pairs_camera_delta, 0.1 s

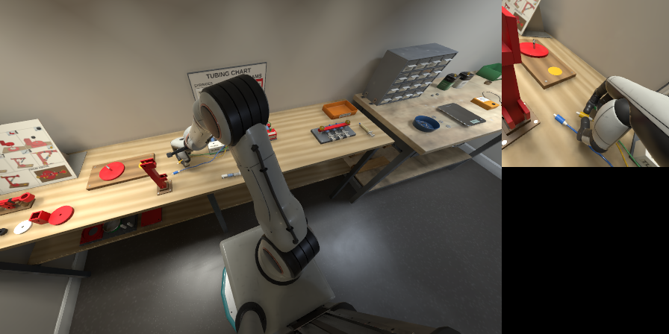R -368 -25 895, -20 66 73, -65 -64 40, 0, tips 24 51 153, 26 79 155, 9 63 89, -14 60 80, -31 59 73. Base. Camera 1589, 0 -59 -81

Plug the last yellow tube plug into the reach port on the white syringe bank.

position x=+7 y=-25 z=-27 rotation rx=+8.5 ry=+2.4 rz=-3.6 thumb thumb_x=+2 thumb_y=+12 thumb_z=-6 index index_x=+2 index_y=-12 index_z=-5 middle middle_x=+0 middle_y=+1 middle_z=+0 ring ring_x=+0 ring_y=+2 ring_z=-1 little little_x=+1 little_y=+0 little_z=+0 | base forward=+0 left=+0 turn_left=+0.0
